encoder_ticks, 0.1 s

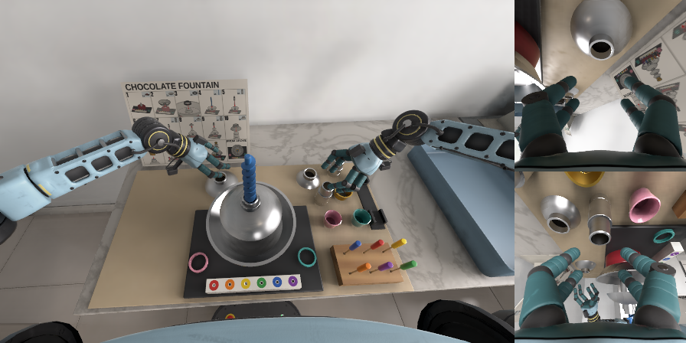R joints 96 69 -117 100 -54 56 12, 453 -238 150, 0 58 -82, -100 0 0, 54, tips 19 -35 131, 19 35 131, -19 35 131, -19 -35 131. L joints 65 49 -80 98 -98 49 75, 539 104 136, 28 -50 -82, 87 50 -1, 64, tips 18 41 132, 19 -40 131, -19 -40 131, -19 40 131. Torso joints 733. Base. Head -3 54. Camera 127 -4 644, 59 -3 -81, -5 -100 0
3145,2834,716,3182,1430,2680,2190,54,19,-35,131,19,35,131,-19,35,131,-19,-35,131,2784,2604,1141,3162,930,2606,2896,64,18,41,132,19,-40,131,-19,-40,131,-19,40,131,733,0,0,2048,2018,2661

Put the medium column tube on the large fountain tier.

3122,2817,713,3172,1432,2656,2180,54,19,-35,131,19,35,131,-19,35,131,-19,-35,131,2784,2603,1141,3161,930,2606,2896,64,18,41,132,19,-41,132,-19,-40,131,-19,40,131,733,0,0,2048,2016,2661
